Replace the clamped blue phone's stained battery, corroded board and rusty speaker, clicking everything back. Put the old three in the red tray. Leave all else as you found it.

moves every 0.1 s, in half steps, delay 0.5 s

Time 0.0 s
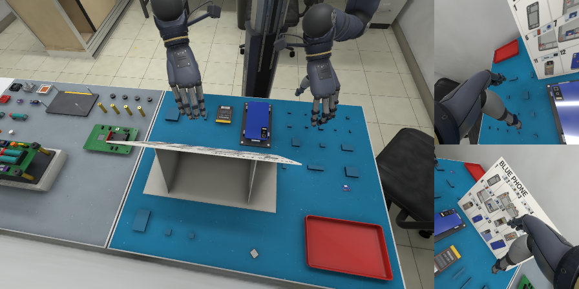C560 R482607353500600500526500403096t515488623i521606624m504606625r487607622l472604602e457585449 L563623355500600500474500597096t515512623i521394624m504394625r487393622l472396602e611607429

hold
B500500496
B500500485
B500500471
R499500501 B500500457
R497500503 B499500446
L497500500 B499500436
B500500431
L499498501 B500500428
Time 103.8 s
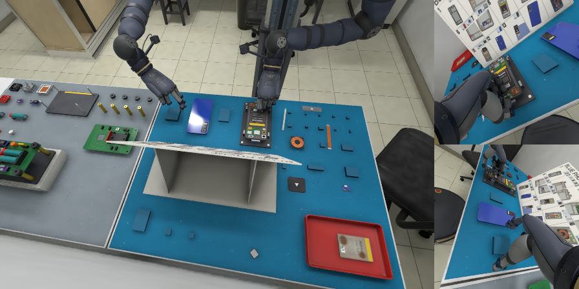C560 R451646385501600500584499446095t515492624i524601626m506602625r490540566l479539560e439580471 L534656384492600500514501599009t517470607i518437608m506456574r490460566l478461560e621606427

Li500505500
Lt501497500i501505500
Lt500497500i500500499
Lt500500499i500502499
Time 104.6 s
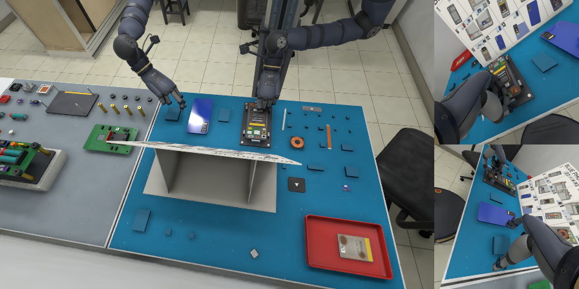C560 R451646385501600500584499446095t515492624i524601626m506602625r490540566l479539560e439580471 L534656385493600501515501599000t517464606i519445608m507456574r490460566l478461560e621606427

L501494501t502485491i503515490m500500497r500500497
L501490501m500500497l500500498
L500486500m500500497r500500497l500500498
L500484500
L500478500m500500497r500500497l500499498
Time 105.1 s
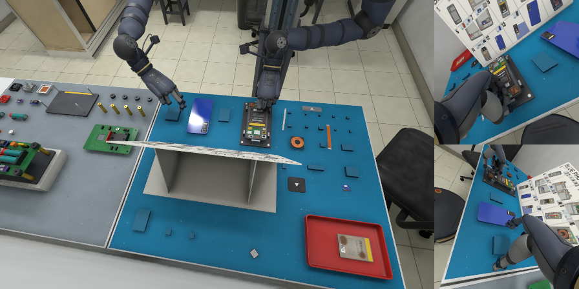C560 R451646385501600500584499446095t515492624i524601626m506602625r490540566l479539560e439580471 L534656384493600501515501599000t517464606i519446608m507456572r490460564l479461558e621606427

L500480500
L500484500m500500497r499499498l500499498
hold
hold
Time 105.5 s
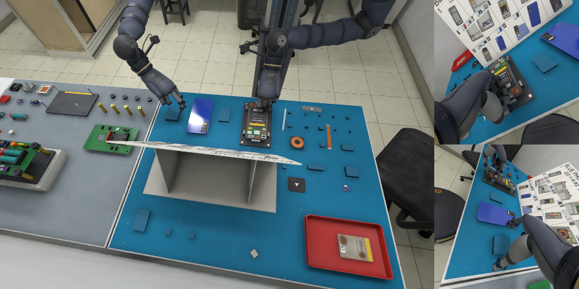C560 R451646385501600500584499446095t515492624i524601626m506602625r490540566l479539560e439580471 L534654385493600501515500599000t517464606i519446609m507456568r491460560l479461555e621606427

L500500500m500499498r500499499l500499499
hold
hold
L503474494t502487492i502514491r500498499e500502492
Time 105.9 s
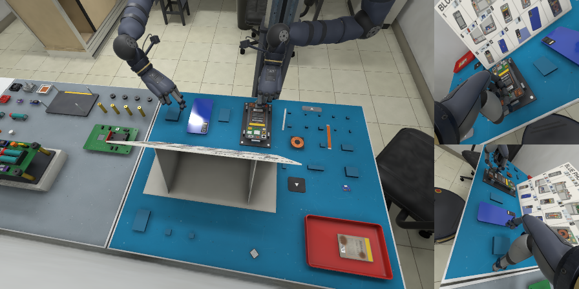C560 R451646385501600500584499446095t515492624i524601626m506602625r490540566l479539560e439580471 L534650385493600501515500599000t517464606i519446609m507456565r490460558l479460553e620606428

L506452483t502489493i502512492e499502484
L517460451t502491494i502510493e503502472
L529478417500498500500t501492495i501509494e509502455
L533490402t502492496i502508495e515500444
L535496397500498500500t502493496i502507495e515498441
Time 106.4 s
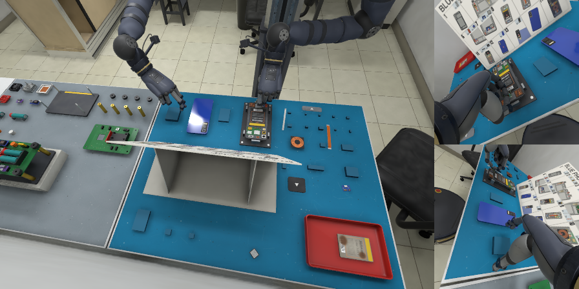C560 R451646385501600500584499446095t515492624i524601626m506602625r490540566l479539560e439580471 L534649385493600501515500599000t517464606i519446609m507455562r490458556l478459551e620606428

L535500397i501507496e515496441
L536500399499498499500t501494497e514492442
L536500399i501506496e512490444
L535500397500498500500i501506496e511488442
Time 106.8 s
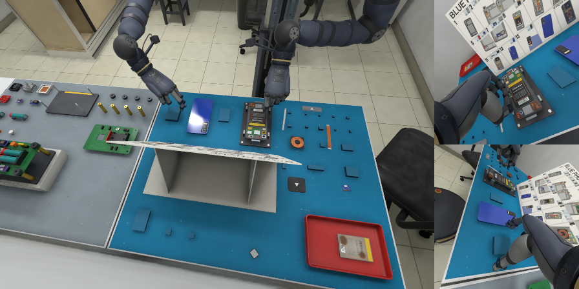C560 R451646385501600500584499446095t515492624i524601626m506602625r490540566l479539560e439581471 L538642372493600501514500599000t517464606i519446608m507455562r490457556l478459551e621607422

L533500399500496500500e508488442
L536498399
L536498399
L533498399
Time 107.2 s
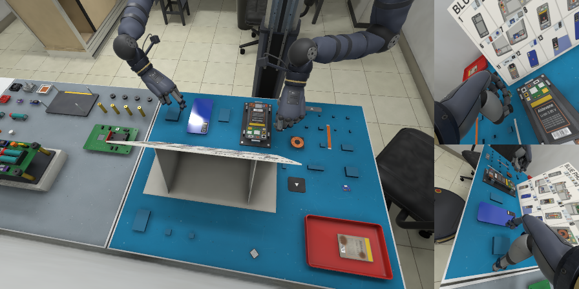C560 R451646385501600500584499446095t515492624i524601626m506602625r490540566l479539560e439580471 L544642352493600501513500599000t518464606i519446608m507455562r490457556l478459551e625606409

L533500399499498499500i501505497
L536500399499496499500
L536498399
L535498400499498501500
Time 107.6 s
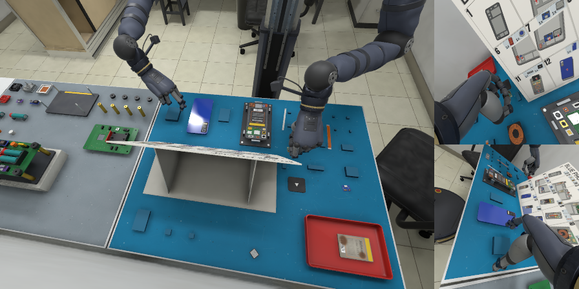C560 R451646385501600500584499446095t515492624i524601626m506602625r490540566l479539560e439581471 L553642326494600501511500599000t518465606i519446608m507455562r490457556l478459551e626603396

L536498399e491470442
L535500400499498499500e486466439
L535500397
L532506403497498500500
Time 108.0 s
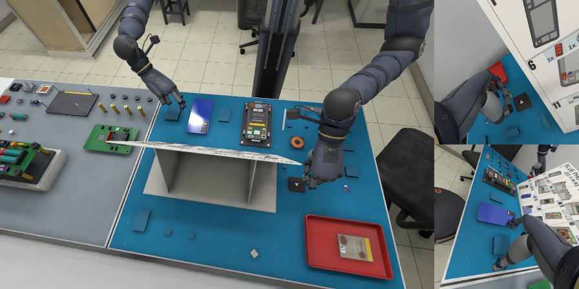C560 R451646385501600500584499446095t515492624i524601626m506602625r490540566l479539560e439581471 L560642304494600500509500600000t518465606i519446608m507455562r490457556l478459551e625599384

L526526426
L515548452500498500500
L506548477
L500534494
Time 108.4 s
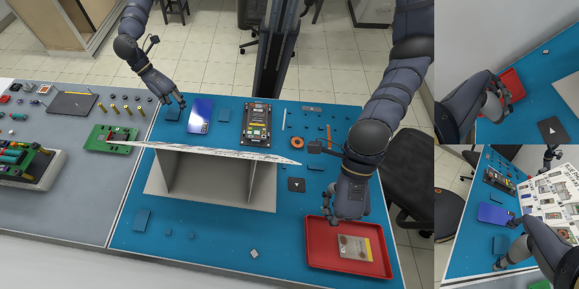C560 R451646385501600500584499446095t515492624i524601626m506602625r490540566l479539560e439580471 L567642281495600500508500600000t518465606i519446608m507455562r490457556l478459551e623593371

L499518501
L499506501
hold
hold
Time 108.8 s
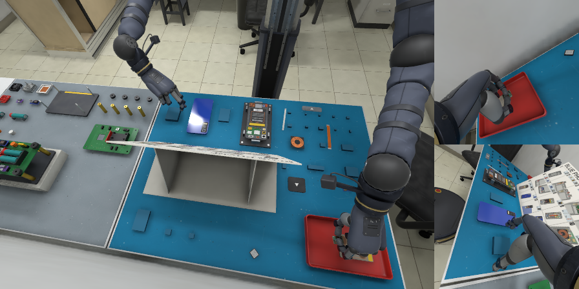C560 R451646385501600500584499446095t515492624i524601626m506602625r490540566l479539560e439580471 L572648266494600500507500600000t518465606i519446608m507455562r490457556l478459551e615586361

hold
L500524503
L498544504
L497544503499500499500
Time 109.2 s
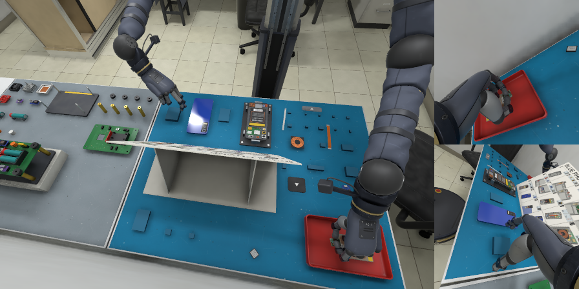C560 R451646385501600500584499446095t515492624i524601626m506602625r490540566l479539560e439580471 L572652266494600500507501600000t518465606i519446608m507455562r490457556l478459551e613586360

L499532501
L499518501
hold
hold
hold
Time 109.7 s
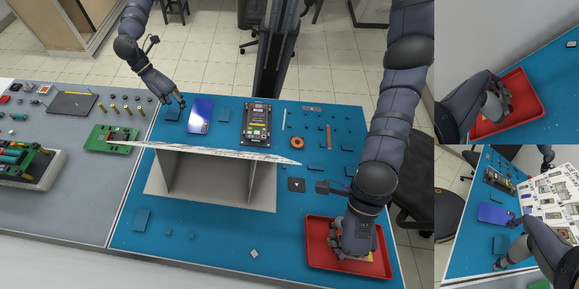C560 R451646385501600500584499446095t515492624i524601626m506602625r490540566l479539560e439580471 L572657267494600500507500600000t518465606i519446608m507455562r490457556l478459551e611587361

Lt500496498i501504498
Lt500499499i500501499
Lt500501500i500499500
Lt500502500i500498500
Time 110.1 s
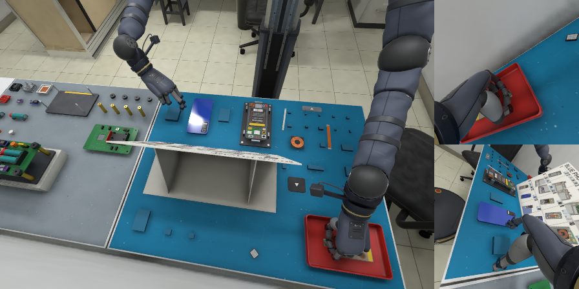C560 R451646385501600500584499446095t515492624i524601626m506602625r490540566l479539560e439580471 L571661267495600499507501600000t518464606i519446608m507455562r490457556l478459551e608587360

Lt500504500i499496500
Li499496500
Lt500501500i499496500
hold
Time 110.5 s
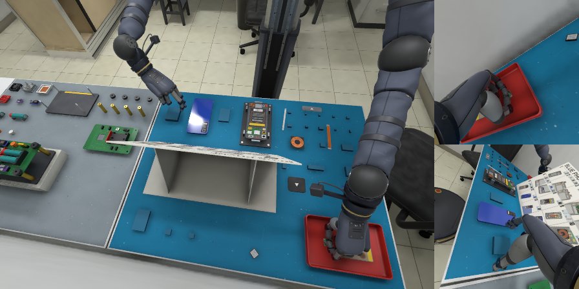C560 R451646385501600500584499446095t515492624i524601626m506602625r490540566l479539560e439580471 L571661267495600499507501600000t518465606i519446608m507455562r490457556l478459551e608587360

hold
L500496500i500499501
L500492500
L503486500i500498500m500501504r500502504l500500502
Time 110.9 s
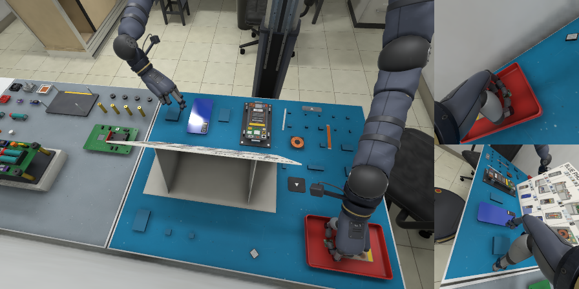C560 R451646385501600500584499446095t515492624i524601626m506602625r490540566l479539560e439580471 L571661267495600499507501600003t518468606i518443608m507455562r490457556l478459551e608587360

L501480501m500501506l500501503
L500486500r500502507l501502506
Lm500500506r500500504
Lm500500506r500500504l500500503
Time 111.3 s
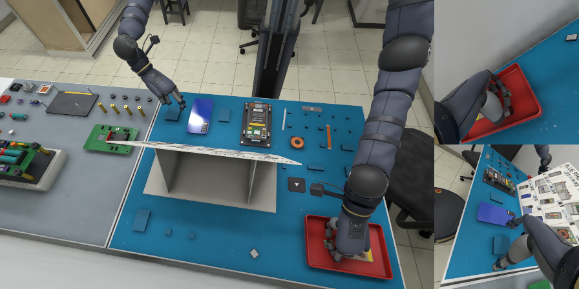C560 R451646385501600500584499446095t515492624i524601626m506602625r490540566l479539560e439580471 L571660267495600499507501600004t518467606i518441608m507455562r490457556l478459551e608587360

Ll500500502
L500494500r500500502l500500502
L500474500m499500501r500500502
L501452501500502500500
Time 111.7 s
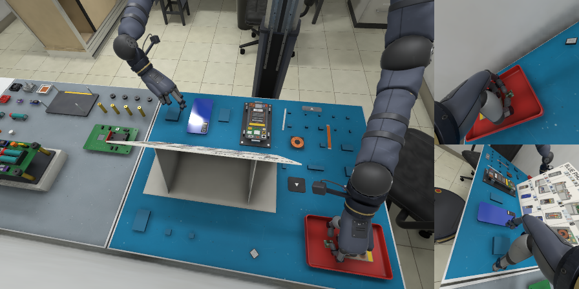C560 R451646385501600500584499446095t515492624i524601626m506602625r490540566l479539560e439580471 L572658267495600499507501600004t518467606i518439608m507456568r490459561l479460555e610587361

L505448509501514501500m500500501r500501501
L511458514503526500500
L517472523501534499500
L521484530500538500500
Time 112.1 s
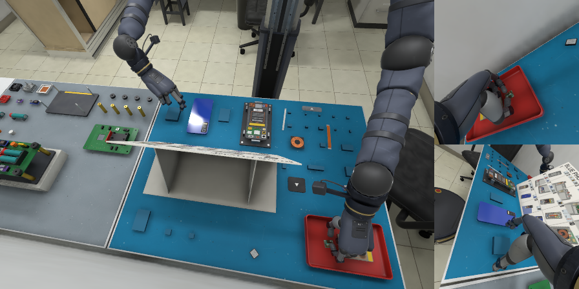C560 R451646385501600500584499446095t515492624i524601626m506602625r490540566l479539560e439580471 L571657267495600499507501600005t518467606i518439608m507456573r490459564l479461559e610587361

L523492536501538501500
L523498536501536501500
L523500536501536501500e552486511
L523502536501536501500
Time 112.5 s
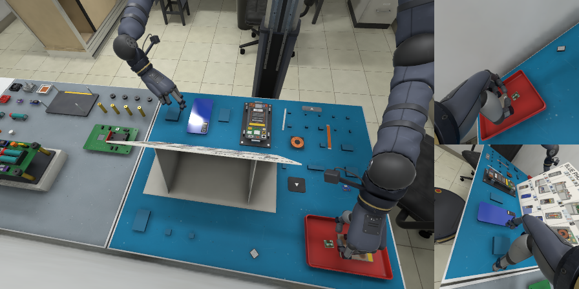C560 R451646385501600500584499446095t515492624i524601626m506602625r490540566l479539560e439580471 L573646269495600500520501598005t518467606i518439608m506457574r490460566l479460559e618587362

L523500536501538501500
L523500536501538501500
L523500536501536501500
L523500536501536501500
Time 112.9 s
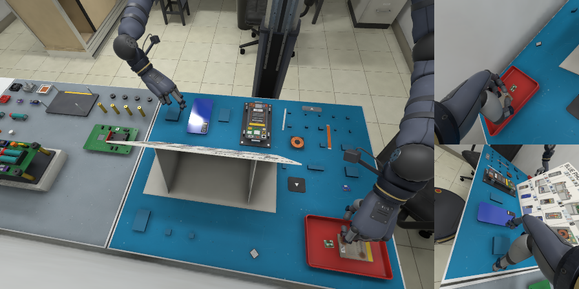C560 R451646385501600500584499446095t515492624i524601626m506602625r490540566l479539560e439580471 L578645277495600502546500589005t518467606i518439608m507457574r490460566l479460559e630585365

L523500536500536500500
L523500536501538499500
L523500536503538500500
L523500536501536501500
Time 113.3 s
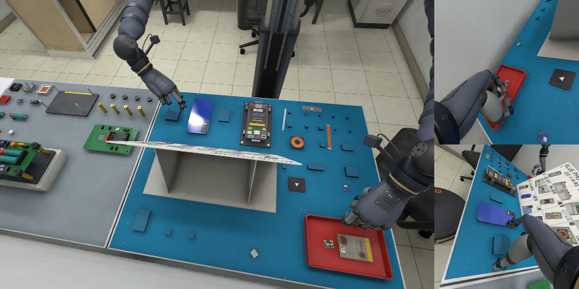C560 R451646385501600500584499446095t515492624i524601626m506602625r490540566l479539560e439581471 L582645284496600503567500574005t518467606i518439608m507457574r490460566l479460559e639582367

L522502537501536501500
L523502536501536499500
L523506533501536499500
L519514532501536501500
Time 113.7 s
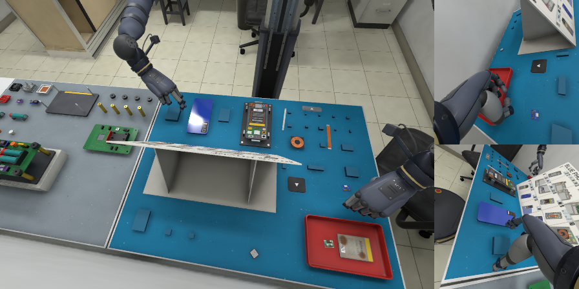C560 R451646385501600500584499446095t515492624i524601626m506602625r490540566l479539560e439581471 L588645292497600505587500550005t518467606i518439608m507457574r490460566l479460559e645580369

L515528524501534501500
L510542516501528499500
L504548507501516499500
L500544503
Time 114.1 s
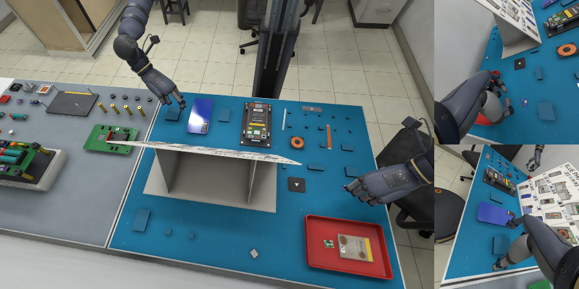C560 R451646385501600500584499446095t515492624i524601626m506602625r490540566l479539560e439581471 L593645300499600506597500525005t518467606i518439608m507457574r490460566l479460559e648579370

L501526501
L501508501
hold
hold
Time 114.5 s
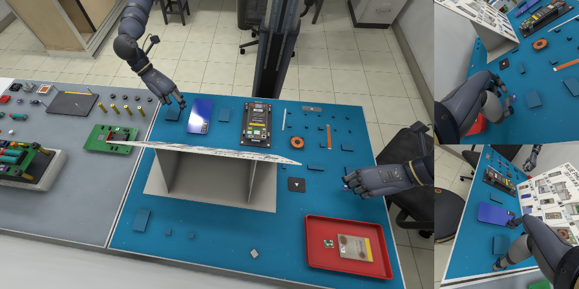C560 R451646385501600500584499446095t515492624i524601626m506602625r490540566l479539560e439581471 L596651305500600506600500503005t518467606i518439608m507457574r490460566l479460559e646580369

hold
hold
hold
L492512500
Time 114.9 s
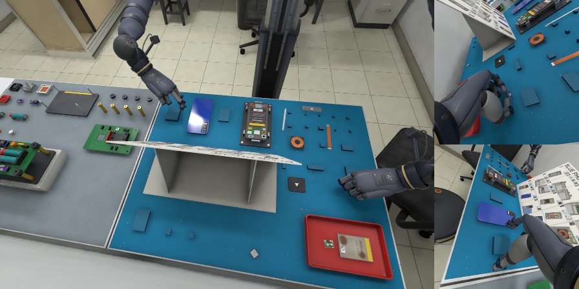C560 R451646385501600500584499446095t515492624i524601626m506602625r490540566l479539560e439581471 L596657305500600507600500501005t518467606i518439608m507457574r490460566l479460559e642582368

L483524500
L484524498
L494516497500502500500
L499506499
L500500500500500500500
hold
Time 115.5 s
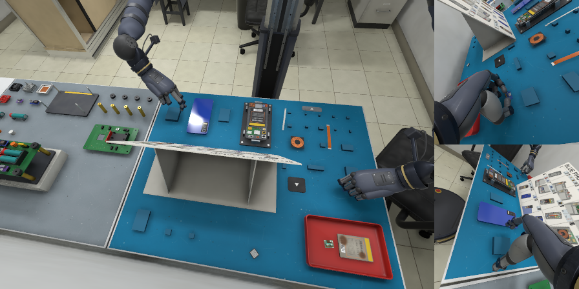C560 R451646385501600500584499446095t515492624i524601626m506602625r490540566l479539560e439581471 L596658305500600507600500501005t518467606i518439608m507457574r490460566l479460559e641582368

hold
hold
Lt500495500i501505500
hold
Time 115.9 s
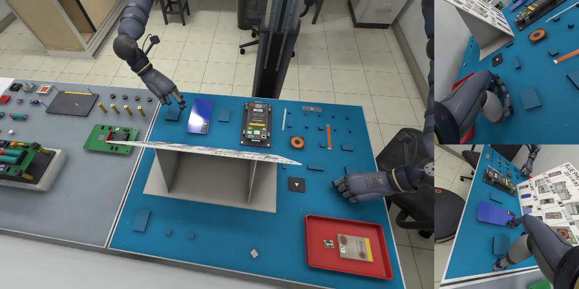C560 R451646385501600500584499446095t515492624i524601626m506602625r490540566l479539560e439581471 L594662305500600507600500500005t518467606i518439608m507457574r490460566l479460559e638583367

Li500505500
Li500505500
Lt500503500i500501499
Lt500500498i501503497m500500499r500500499
L500502500t500498498i501504497m500500497r500500497l500500497
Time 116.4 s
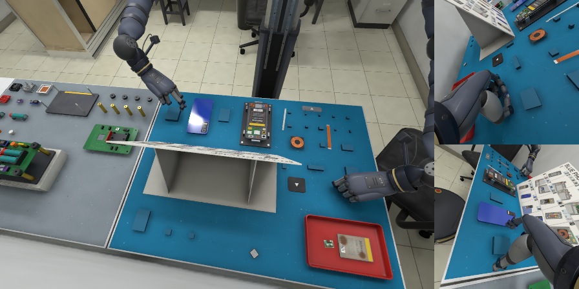C560 R451646385501600500584499446095t515492624i524601626m506602625r490540566l479539560e439581471 L594662305500600507600500501001t518465606i519441608m507457574r490460566l479460559e638583367

Lt500496498i500505498l501500497
L499498501m500500497r500500497
L500494500i501505498m500500497r500500497l501499498
L500488500t501497499i501503499m500500497l500500498
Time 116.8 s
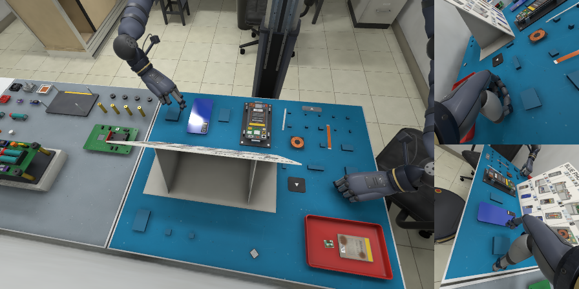C560 R451646385501600500584499446095t515492624i524601626m506602625r490540566l479539560e439581471 L594662305500600507600500501000t518465606i519444608m507457574r490460566l479460559e638583367

L500478500t500498499i500502499m500500497r500500497l500500498
L500476500m500500497r500499498l500500499
L500478500m500500499
L500484500r499499500
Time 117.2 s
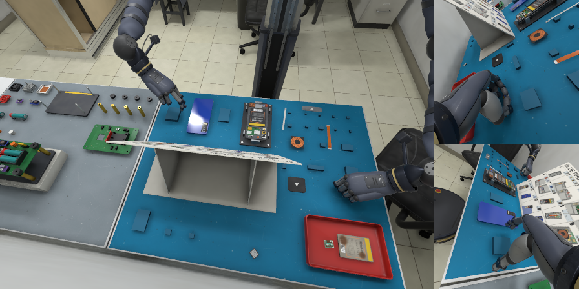C560 R451646385501600500584499446095t515492624i524601626m506602625r490540566l479539560e439581471 L594662305500600507600500501000t518465606i519445608m507456571r490460562l479460556e638583367

hold
hold
hold
L500472500
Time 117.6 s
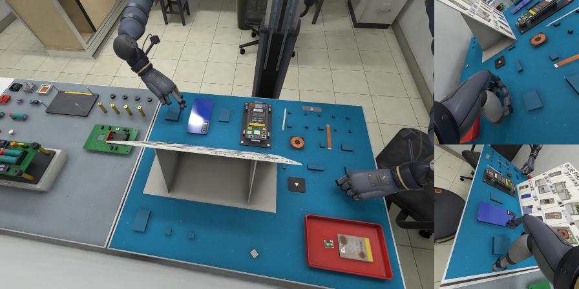C560 R451646385501600500584499446095t515492624i524601626m506602625r490540566l479539560e439581471 L594657305500600507600500501000t518465606i519445608m507456567r491459559l479460554e640582368

L498444504e532480505
L484434524500502500500e542476512
L464440546
L448464567500504500500
L436488581500504500500
